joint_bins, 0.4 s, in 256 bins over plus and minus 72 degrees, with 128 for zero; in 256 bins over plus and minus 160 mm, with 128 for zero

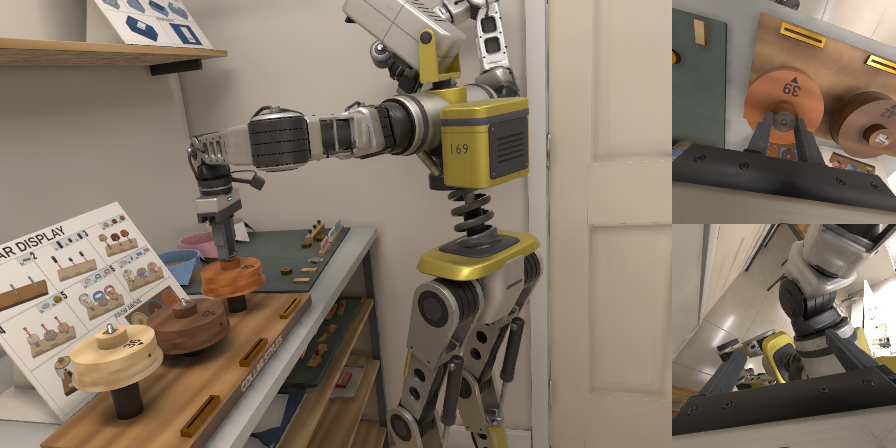R joints 163 20 -139 117 -4 108 144, 176 -161 393, -72 -24 -64, -69 19 70, 110. L joints 78 115 -81 124 93 -85 47, 231 476 162, 0 0 -100, -62 79 0, 31. Torso joints 452. Base. Camera -732 933 467, 76 -59 -26, -63 -77 -11

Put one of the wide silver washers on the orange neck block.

128 128 128 128 128 128 128 255 128 128 127 128 127 129 128 0 128 128 128 128
